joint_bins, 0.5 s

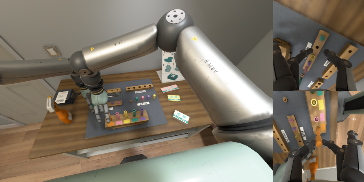R joints 108 -7 -107 91 -69 20 12, 437 115 217, -4 1 -100, -100 6 4, 13, tips 0 -15 144, 23 85 143, 0 15 146, -23 78 145. L joints 100 30 -124 84 -62 15 -16, 577 229 106, -6 -2 -100, 94 35 -6, 29, tips 0 24 145, 23 -102 129, 0 -23 147, -23 -101 131. Torso joints 841. Base. Camera 131 -11 713, 62 -11 -78, -17 -98 0

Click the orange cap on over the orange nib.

125 122 124 124 128 126 128 0 128 128 128 128 128 128 128 128 128 128 128 128 128 128 128 128 128 128 128 59 128 128 128 128 128 128 128 128 128 128 128 128 128 128 128 128
